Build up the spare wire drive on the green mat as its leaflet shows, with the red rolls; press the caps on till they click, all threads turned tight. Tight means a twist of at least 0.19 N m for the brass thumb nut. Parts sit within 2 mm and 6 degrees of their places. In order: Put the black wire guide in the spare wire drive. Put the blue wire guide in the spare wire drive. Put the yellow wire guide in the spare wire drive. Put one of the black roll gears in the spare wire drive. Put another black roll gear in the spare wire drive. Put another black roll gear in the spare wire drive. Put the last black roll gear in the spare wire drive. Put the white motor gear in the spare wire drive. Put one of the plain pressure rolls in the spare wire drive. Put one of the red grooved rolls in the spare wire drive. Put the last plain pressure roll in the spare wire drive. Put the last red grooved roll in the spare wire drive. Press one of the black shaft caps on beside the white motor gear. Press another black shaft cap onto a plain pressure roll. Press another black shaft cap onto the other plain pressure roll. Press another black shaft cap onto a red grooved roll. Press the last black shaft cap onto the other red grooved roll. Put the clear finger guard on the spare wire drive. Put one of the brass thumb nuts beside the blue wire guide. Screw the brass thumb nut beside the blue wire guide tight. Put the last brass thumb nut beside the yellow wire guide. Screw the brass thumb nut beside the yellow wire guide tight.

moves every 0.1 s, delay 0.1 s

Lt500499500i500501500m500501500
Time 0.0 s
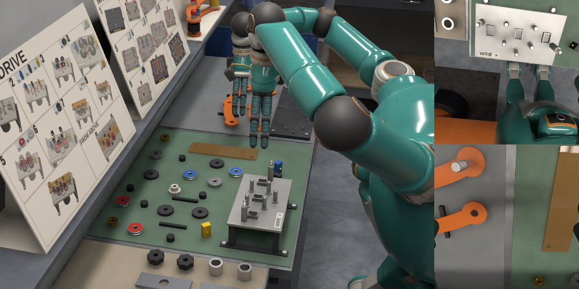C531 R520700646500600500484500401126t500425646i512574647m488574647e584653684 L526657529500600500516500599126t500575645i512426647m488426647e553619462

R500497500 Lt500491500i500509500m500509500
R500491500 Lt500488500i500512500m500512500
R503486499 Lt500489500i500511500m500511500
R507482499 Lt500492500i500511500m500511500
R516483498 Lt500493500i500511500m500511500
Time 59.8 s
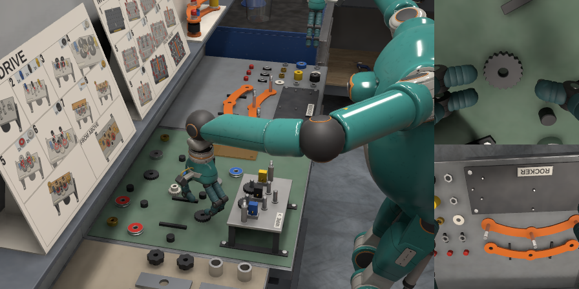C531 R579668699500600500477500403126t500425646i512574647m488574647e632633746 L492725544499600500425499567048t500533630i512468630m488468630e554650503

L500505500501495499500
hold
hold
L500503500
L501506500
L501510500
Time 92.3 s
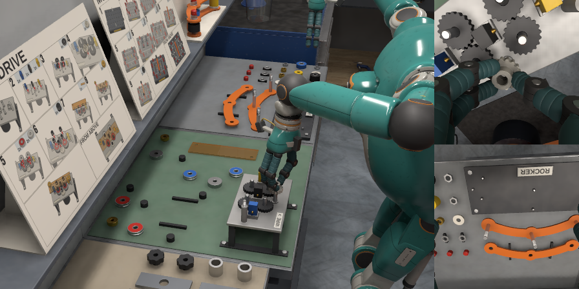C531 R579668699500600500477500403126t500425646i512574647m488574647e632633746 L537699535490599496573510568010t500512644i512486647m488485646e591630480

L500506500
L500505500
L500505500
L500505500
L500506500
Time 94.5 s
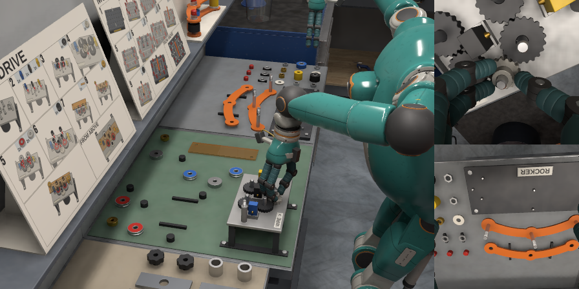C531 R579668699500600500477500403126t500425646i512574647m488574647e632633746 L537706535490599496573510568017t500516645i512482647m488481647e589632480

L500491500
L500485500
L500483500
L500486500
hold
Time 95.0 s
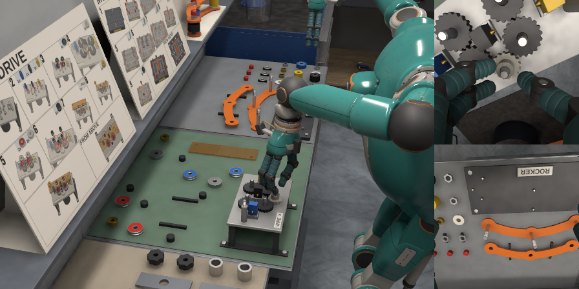C531 R579668699500600500477500403126t500425646i512574647m488574647e632633746 L537699535490599496573510568020t500519645i512482647m488482647e591630480

L500499500
hold
hold
L500493500t500508500i500492500m500492500
L499486501500501500500t500515500i500485500m500485500
L495482507500503500500
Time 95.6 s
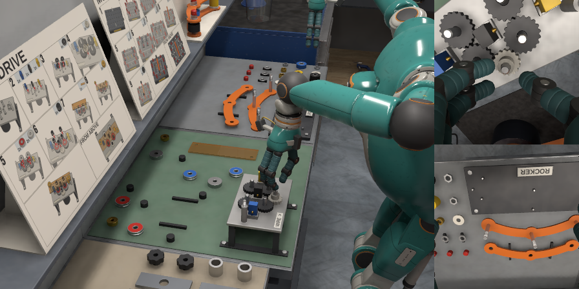C531 R579668699500600500477500403126t500425646i512574647m488574647e632633746 L537696535490599496573510568027t500523645i512479647m488479647e591629480

L489482514500504499500
L479487525501507498500e461525511
L470495536501509498500e448532521
L465505543500512498500
L463513545500514498500
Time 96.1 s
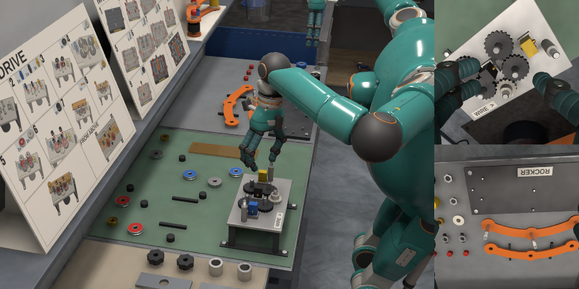C531 R579668699500600500477500403126t500425646i512574647m488574647e632633746 L526690548492600499581507558049t500534645i512467647m488467647e576639485

L465526544501515497500
L466534540501516497500
L469540537500515497500
L472543535500514498500
L475541530501511499500
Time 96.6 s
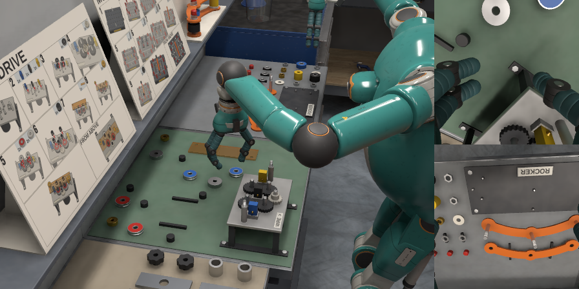C531 R579668699500600500477500403126t500425646i512574647m488574647e632633746 L508707571499600500595501532049t500534645i512467647m488467647e552656507

L479536524501508499500
L487527514500505500500
L493518507500503501500
L498509502
hold
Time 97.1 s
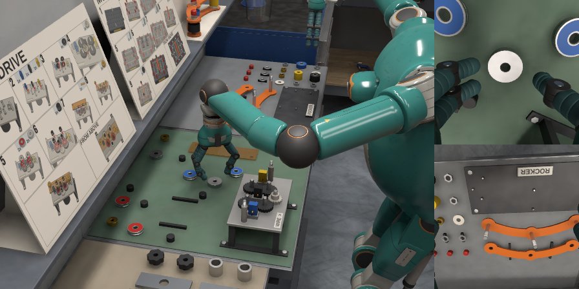C531 R579668699500600500477500403126t500425646i512574647m488574647e632633746 L500722580500600500598500521049t500534645i512467647m488467647e545665520

hold
hold
L499503500
L499506500
L500511500
L500513500
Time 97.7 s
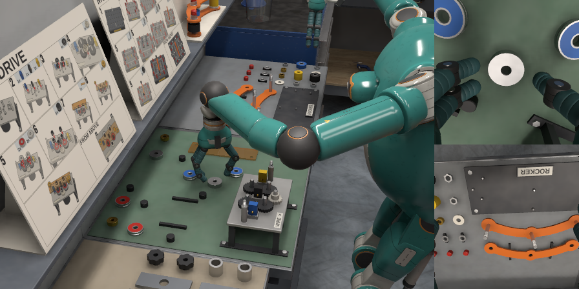C531 R579668699500600500477500403126t500425646i512574647m488574647e632633746 L500723580500600500598500521049t500534645i512467647m488467647e546666520

L500511500
L500507500
L500504500
hold
hold
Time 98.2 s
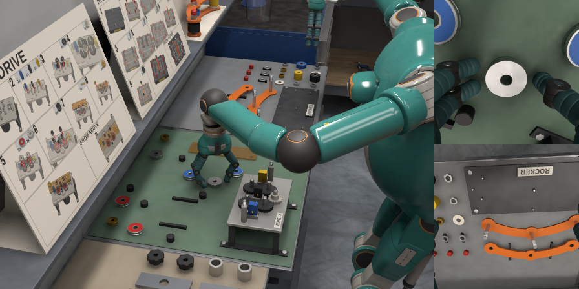C531 R579668699500600500477500403126t500425646i512574647m488574647e632633746 L500728580500600500598500521049t500534645i512468647m488467647e546668520

Lt500492500i500506500m500508500
Lt500489500i500505500m500511500
Lt500495500i500506500m500505500
Lt500501500i500506500m500505500
Lt500502500i500506500m500500499
Li500506500
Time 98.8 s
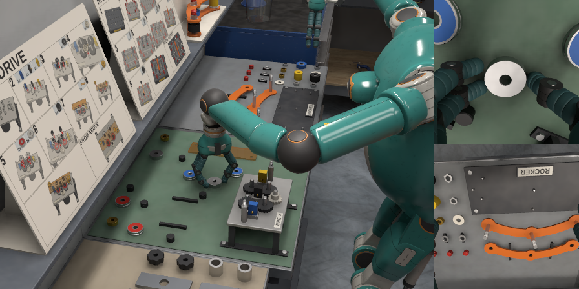C531 R579668699500600500477500403126t500425646i512574647m488574647e632633746 L500728580500600500598500521038t500528645i512472647m488475647e546668520

Lt500497499i500502499m500502499
Lt500494499i500504499m500505500
Lt500491498i500506498m500507499
Lt500492498
L500497500t500492498i500506498m500508498
L500491500m500509498
L502481496i500505499
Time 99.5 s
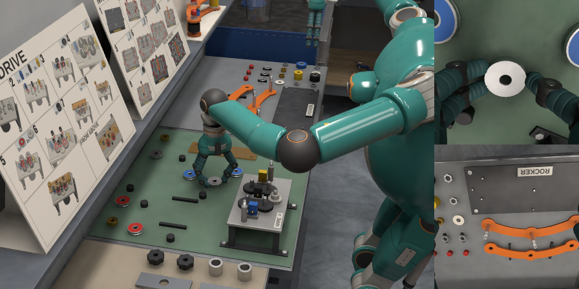C531 R579668699500600500477500403126t500425646i512574647m488574647e632633746 L500727580500600500598500521033t500526645i512476646m488476646e546668520

L507471489m500508498
L513463481
L518457474
L521456469
L523459465500501499500
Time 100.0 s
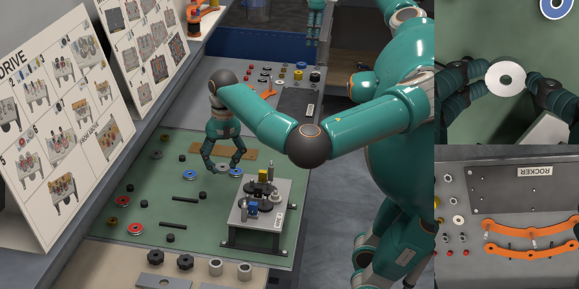C531 R579668699500600500477500403126t500425646i512574647m488574647e633633746 L507709571499600501598500521033t500526645i512476646m488476646e549660511

L524468463
L525480462
L525490464
L522497468500500500500
L516502476
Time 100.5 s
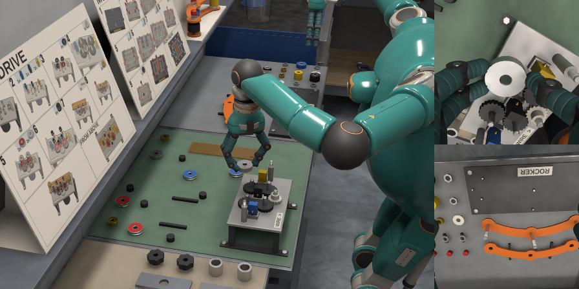C531 R579668699500600500477500403126t500425646i512574647m488574647e633633746 L520696551500600501598500520033t500526645i512476646m488476646e564648493

L509507486
L503507494
hold
hold
hold
hold
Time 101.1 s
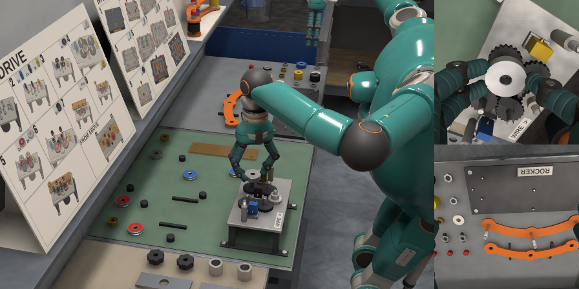C531 R579668699500600500477500403126t500425646i512574647m488574647e632633746 L523699545500600501598500520033t500526645i512476646m488476646e571645487

L500501500
L499503500
L499504500
L500505500
L500505500
L500505501
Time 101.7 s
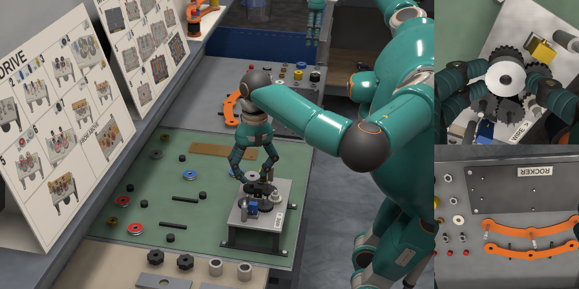C531 R579668699500600500477500403126t500425646i512574647m488574647e632633746 L523700545500600501598500520033t500526645i512476646m488476646e571646487

L500505500
L500505500
L500505500
L500506500
L500505500
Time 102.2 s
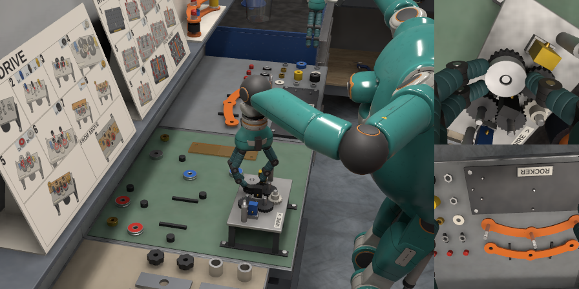C531 R579668699500600500477500403126t500425646i512574647m488574647e632633746 L523703545500600501598500520033t500526645i512476646m488476646e571647487

L500504500
L500503500
hold
hold
hold
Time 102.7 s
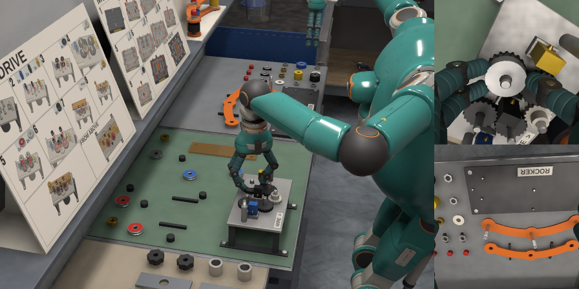C531 R579668699500600500477500403126t500425646i512574647m488574647e632633746 L523706545500600501598500520033t500526645i512476646m488476646e571648487

Lt500496499i500502500m500504499
Lt500499500i500501500m500501500
Lt500502500i500499500m500498500
Lt500503500i500497500m500497500
Lt500504500i500496500m500496500
Lt500508500i500492500m500492500
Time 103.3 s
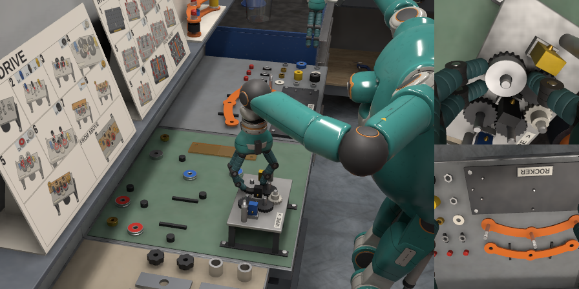C531 R579668699500600500477500403126t500425646i512574647m488574647e632633746 L523705545500600501598500520037t500528645i512475647m488474647e571648487

Lt500515500i500484500m500484500
Lt500516500i500483500m500483500
hold
hold
Li500497500
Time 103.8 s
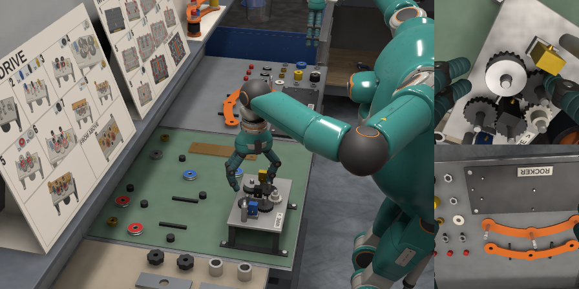C531 R579668699500600500477500403126t500425646i512574647m488574647e632633746 L523705545500600501598500520071t500545645i512457647m488457647e571648487

hold
L500497500
L500490500
L499483500
L498478500
L490480498501498500500
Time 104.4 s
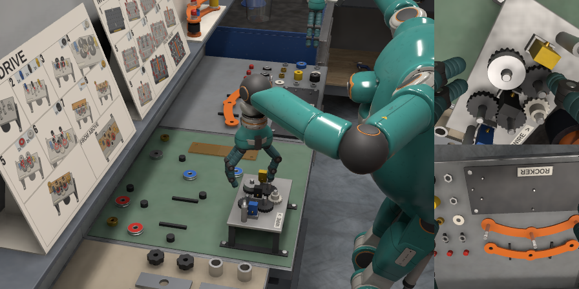C531 R579668699500600500477500403126t500425646i512574647m488574647e632633746 L523701545500600501598500520075t500547645i512454647m488454647e571646487

L478488496503496500500
L465496494506493499500
L452499491508490500500
L445504490510487501500
L443510490511485501500
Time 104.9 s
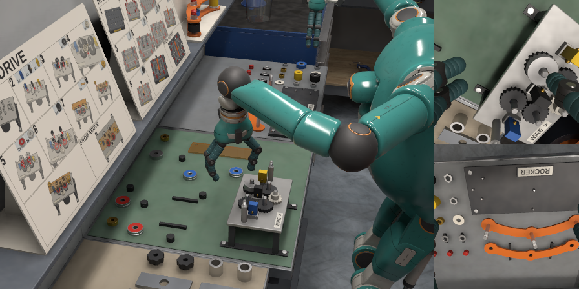C531 R579668699500600500477500403126t500425646i512574647m488574647e632633746 L508695543500600509595497531076t500547645i512454647m488454647e566648491

L443517489512483502500
L444524490513482504500
L447530490512483505500
L450534491511484506500
L455531493509486505500
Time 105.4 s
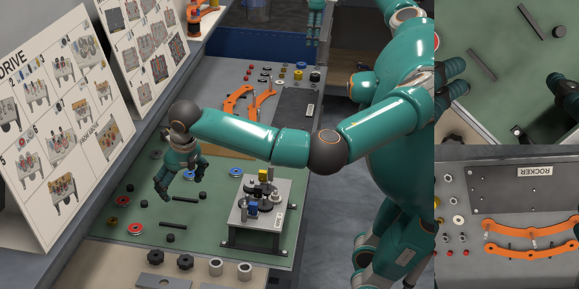C531 R579668699500600500477500403126t500425646i512574647m488574647e632633746 L477706538491595530582490557076t500547645i512454647m488454647e555658503

L462525495506490504500
L468519498504493504500
L476513500502495503500
L483507502501497502500
L491503502
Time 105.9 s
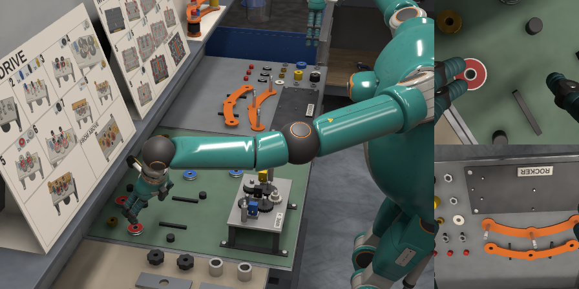C531 R579668699500600500477500403126t500425646i512574647m488574647e632633746 L458718536479590538571487569076t500547645i512454647m488454647e544662522

hold
hold
hold
hold
L501502502
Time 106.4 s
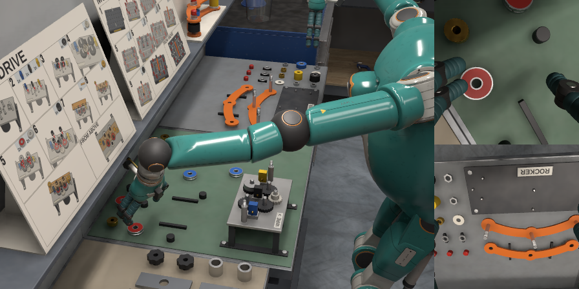C531 R579668699500600500477500403126t500425646i512574647m488574647e632633746 L455718536478590538571488569076t500547645i512454647m488454647e541660529

L503504504
L505506505
L506508506
L504509504
L501508502
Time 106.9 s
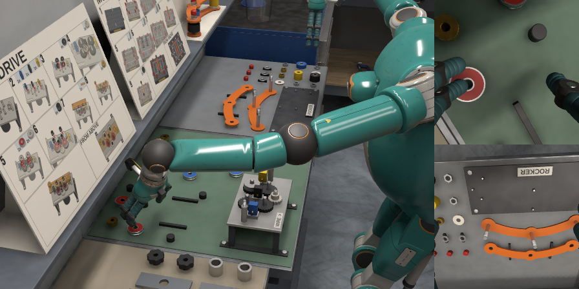C531 R579668699500600500477500403126t500425646i512574647m488574647e633633746 L457721538478590538571488569076t500547645i512454647m488454647e545665521

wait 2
L500502500
Lm500499500
hold
L501502501
L502502503
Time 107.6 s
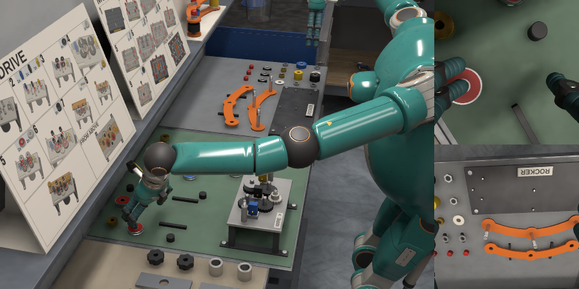C531 R579668699500600500477500403126t500425646i512574647m488574647e632633746 L458723539477590538571488570075t500547645i512454647m488455646e545666521

L504501505
L508501511500500499500m500499501
L511500516m500500501
L514501521m500503501
L516501524m500506501
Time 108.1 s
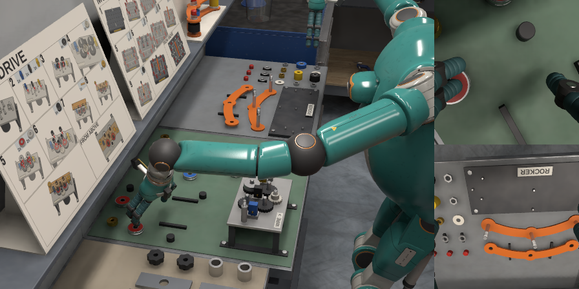C531 R579668699500600500477500403126t500425646i512574647m488574647e632633746 L461723543477590537570489570079t500547645i512454647m488448646e549667515

L517501522m500507501
L517501518m500508500
L519501512500500500500m500508500
L523501508
L527500505m500505500
